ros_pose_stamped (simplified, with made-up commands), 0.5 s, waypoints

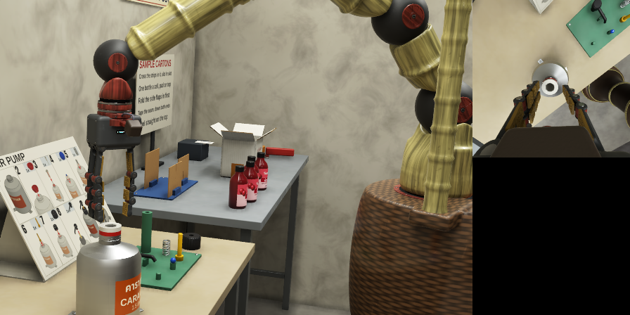R 478 547 971, 0 0 -100, -28 -96 0, 53. Camera -393 1386 1297, 56 -81 -18, -81 -58 6
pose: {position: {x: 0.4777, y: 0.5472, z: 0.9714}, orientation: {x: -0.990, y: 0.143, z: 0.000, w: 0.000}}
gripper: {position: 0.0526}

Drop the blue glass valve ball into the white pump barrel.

pose: {position: {x: 0.5057, y: 0.4565, z: 0.9614}, orientation: {x: -0.989, y: 0.145, z: 0.004, w: 0.001}}
gripper: {position: 0.0274}
